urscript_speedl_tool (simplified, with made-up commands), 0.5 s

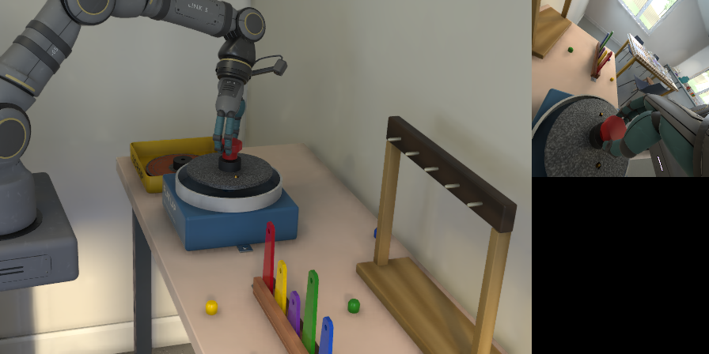R -38 584 1488, 0 100 1, -27 1 -96, 36, tips 13 14 105, 19 64 106, 3 62 105. Base. Camera 742, 2 40 92, 100 -5 0

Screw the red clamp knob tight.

speedl(in_tool([0.000, -0.001, 0.000, 0.00, -0.01, 0.97]), a=5)
rq_move(187)
set_thumb([0.000, 0.000, 0.000])
set_index([0.000, 0.000, 0.000])
set_middle([0.000, 0.000, 0.000])
set_base([0.000, 0.000, 0.000])
